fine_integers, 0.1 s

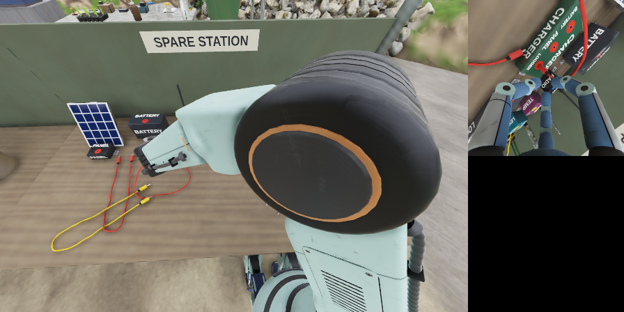R 447 425 107, 68 20 -71, 68 20 71, 21, tips 0 -18 147, 17 9 147, -17 9 147. Base. Head -3 54. Camera 57 206 582, 58 -3 -81, -5 -100 0
44705,42491,10653,15292,20351,8448,2125,0,-1784,14666,1655,936,14670,-1656,935,14692,0,0,0,-502,9492

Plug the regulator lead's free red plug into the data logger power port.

43069,41706,12956,16342,20769,7226,2014,0,-1750,14702,1618,863,14653,-1601,860,14683,-4,5,0,-517,9469
